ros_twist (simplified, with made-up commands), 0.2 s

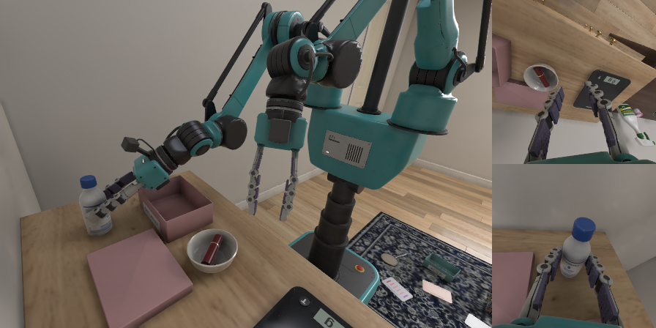R 907 -162 946, 82 -22 -53, -26 -96 0, 43. L 683 127 1022, 28 20 -94, -59 81 0, 44. Camera 959 349 1269, -62 -66 -43, -75 66 7

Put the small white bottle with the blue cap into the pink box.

right_twist: {linear: {x: 0.004, y: -0.004, z: 0.086}, angular: {x: 0.00, y: 0.00, z: 0.00}}
right_gripper: {position: 0.038}
left_twist: {linear: {x: 0.000, y: 0.000, z: 0.000}, angular: {x: 0.00, y: 0.00, z: 0.00}}
left_gripper: {position: 0.044}
